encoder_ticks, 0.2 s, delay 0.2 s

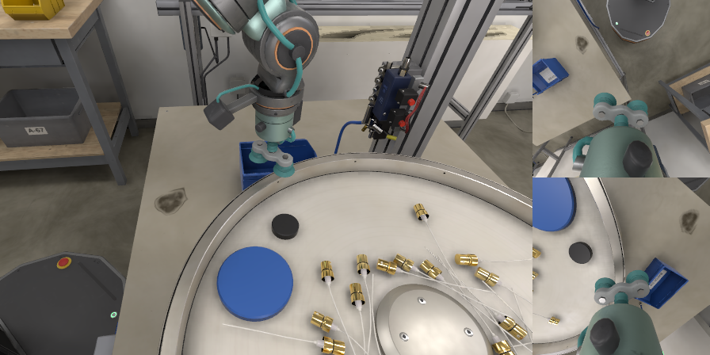R joints 144 14 -49 103 -25 -39 -30, 429 -560 281, 2 0 -100, 1 100 0, 40. L joints 150 -5 57 88 50 -61 7, 458 -36 445, 0 0 -100, 0 100 0, 40. Torso joints 626. Camera 136 -751 594, 59 40 -70, 60 -80 4
3684,2204,1492,3219,1759,1600,1709,40,3759,1991,2696,3052,2622,1351,2133,40,626

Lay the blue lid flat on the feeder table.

3721,2258,1350,3272,1745,1626,1558,40,3759,1990,2696,3052,2622,1351,2133,40,626
